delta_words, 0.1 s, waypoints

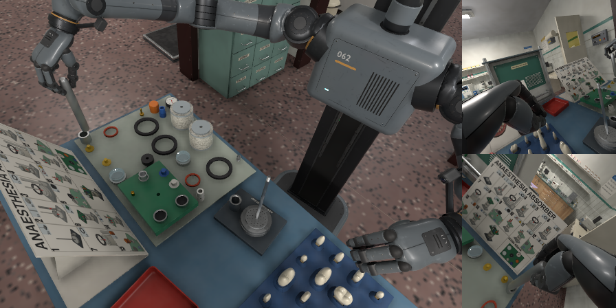R -386 500 607, 0 100 0, -60 0 -80, 13, tips 17 31 123, 25 62 124, 6 59 125, -14 43 56. L 260 488 201, -55 82 15, 77 44 46, 0, tips 16 -38 123, 24 -49 124, 6 -50 124, -13 -51 121. Base. Camera 723, 6 77 63, 100 -7 0

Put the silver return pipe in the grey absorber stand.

R right 78 up 8 near 38 ccw 10 close 12t501515495i499491497m500492496r500500500 L right 1 up 1 tipaway 0t500497499i500499500m500500499r499499500 B500500500
